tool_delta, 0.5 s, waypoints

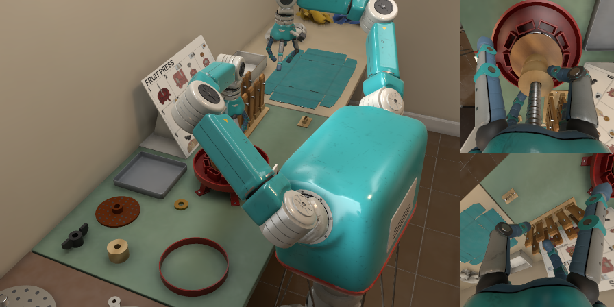R 173 691 1494, 0 100 0, -98 0 19, 32, tips 0 -23 123, 92 0 112, 0 23 123, -96 0 108. L 2 801 1215, 1 100 0, -93 1 -36, 49, tips 0 30 122, 82 0 119, 0 -33 123, -81 0 120. Base. Camera 1760, 0 59 81, 100 0 0

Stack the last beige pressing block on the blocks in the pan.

R500500500500500500501t500499500i504500496m500500501r500500500 L521525454500500500526t500514501i513500490m500488500r489500493 B500500500
